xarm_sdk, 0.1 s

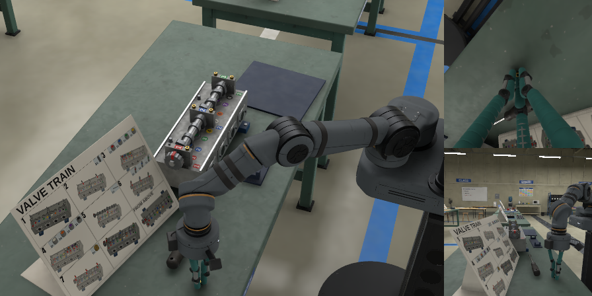R 458 498 14, 0 0 -100, -4 100 0, 8. Base. Camera 58 1404 1320, 27 -70 -66, -93 -36 1
arm.set_servo_cartesian([457.7, 498.4, 14.4, 179.9, 0.0, -177.9])
arm.set_gripper_position(56)
base.move(0.0, 0.0, 0.0)

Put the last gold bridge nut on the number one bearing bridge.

arm.set_servo_cartesian([464.9, 487.8, 35.4, 179.9, 0.0, -172.4])
arm.set_gripper_position(0)
